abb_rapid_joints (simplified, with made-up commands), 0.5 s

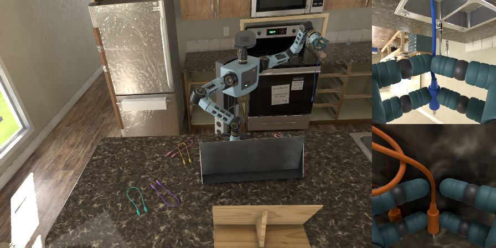R joints 33 95 -59 112 -96 66 84, 342 -448 -8, -3 -1 -100, -43 90 0, 8, tips 19 -12 109, 19 13 109, -19 12 108, -19 -14 107. L joints 83 72 -24 105 87 -96 -75, 475 364 485, 79 -20 -58, 25 97 0, 0, tips 19 4 107, 19 -7 110, -19 -10 107, -19 10 107. Torso joints 764. Base. Camera 1238 -1581 1146, -65 53 -54, 67 74 -8
T_ROB_R: MoveAbsJ [33.1,95.5,-59.3,112.2,-96.0,65.8,84.0], v10, fine, tool0;
T_ROB_R: g_MoveTo 8.0;
T_ROB_R: Set_thumb [18.6,-11.6,108.6];
T_ROB_R: Set_index [18.6,12.7,108.5];
T_ROB_R: Set_middle [-18.6,11.9,107.6];
T_ROB_R: Set_ring [-18.6,-13.9,107.5];
T_ROB_L: MoveAbsJ [83.3,71.8,-23.8,104.8,87.2,-95.9,-75.4], v10, fine, tool0;
T_ROB_L: g_MoveTo 0.0;
T_ROB_L: Set_thumb [18.6,3.9,107.4];
T_ROB_L: Set_index [18.6,-6.6,110.0];
T_ROB_L: Set_middle [-18.6,-9.5,107.2];
T_ROB_L: Set_ring [-18.6,10.3,106.8];
Set_torso [763.6];
Set_base [0.0,0.0,0.0];

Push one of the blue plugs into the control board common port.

T_ROB_R: MoveAbsJ [32.9,95.0,-59.5,111.8,-96.2,65.8,84.0], v10, fine, tool0;
T_ROB_R: g_MoveTo 0.5;
T_ROB_R: Set_thumb [18.6,-2.8,108.8];
T_ROB_R: Set_index [18.6,4.3,108.7];
T_ROB_R: Set_middle [-18.6,13.0,109.6];
T_ROB_R: Set_ring [-18.6,-14.9,109.5];
T_ROB_L: MoveAbsJ [83.7,71.4,-24.0,104.6,86.9,-96.2,-75.3], v10, fine, tool0;
T_ROB_L: Set_thumb [18.6,-8.1,96.3];
T_ROB_L: Set_index [18.6,13.0,88.6];
T_ROB_L: Set_middle [-18.6,8.4,90.6];
T_ROB_L: Set_ring [-18.6,-7.6,91.5];
